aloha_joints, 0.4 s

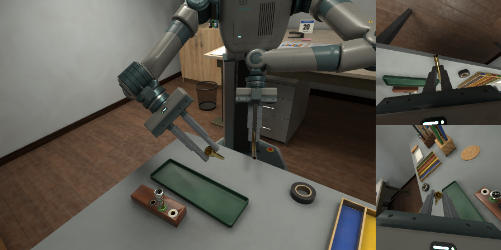R joints 46 37 -26 88 -99 77 17, 732 -221 162, 33 68 -66, 28 -74 -62, 26. L joints 75 10 -99 116 -143 92 -82, 557 -72 68, 56 -9 -83, 17 99 0, 12. Torso joints 696. Camera 1167 -217 523, -84 -10 -54, -6 99 -9
[1.307, 0.176, -1.727, 2.025, -2.489, 1.599, -1.424, 0.09, 0.796, 0.646, -0.458, 1.537, -1.719, 1.348, 0.290, 0.20, 0.696]

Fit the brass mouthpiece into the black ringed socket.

[1.285, -0.099, -1.694, 1.713, -2.367, 1.737, -1.175, 0.00, 0.818, 0.709, -0.430, 1.444, -1.676, 1.329, -0.147, 0.00, 0.696]
